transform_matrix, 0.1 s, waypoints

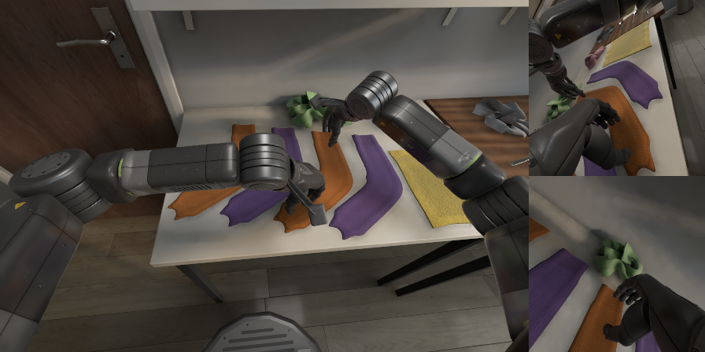R 637 -252 37, 0 0 -100, 100 -8 0, 50, tips 15 14 124, 21 79 126, 4 80 125, -12 80 122, -28 82 110. L 411 -124 38, 0 0 -100, -53 85 0, 50, tips 15 -14 124, 21 -79 126, 4 -80 125, -12 -80 122, -27 -82 109. Base. Head -5 42. Camera 164 -9 467, 61 -6 -79, -9 -100 1
right matrix: 0.076 0.997 -0.003 0.637 0.997 -0.076 0.000 -0.252 0.000 -0.003 -1.000 0.037; gripper: 0.050; thumb: 0.015 0.014 0.124; index: 0.021 0.079 0.126; middle: 0.004 0.080 0.125; ring: -0.012 0.080 0.122; little: -0.028 0.082 0.110
left matrix: -0.848 -0.529 -0.003 0.411 -0.529 0.848 0.002 -0.124 0.002 0.003 -1.000 0.038; gripper: 0.050; thumb: 0.015 -0.014 0.124; index: 0.021 -0.079 0.126; middle: 0.004 -0.080 0.125; ring: -0.012 -0.080 0.122; little: -0.027 -0.082 0.109
base: 0.000 0.000 0.000
head: -0.087 0.732

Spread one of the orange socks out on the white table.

right matrix: 0.076 0.997 -0.003 0.639 0.997 -0.076 0.002 -0.252 0.002 -0.003 -1.000 0.033
left matrix: -0.854 -0.520 0.004 0.410 -0.520 0.854 0.003 -0.127 -0.005 0.000 -1.000 0.033; gripper: 0.051; index: 0.021 -0.080 0.126; little: -0.027 -0.082 0.110
base: -0.001 0.000 0.000
head: -0.088 0.729
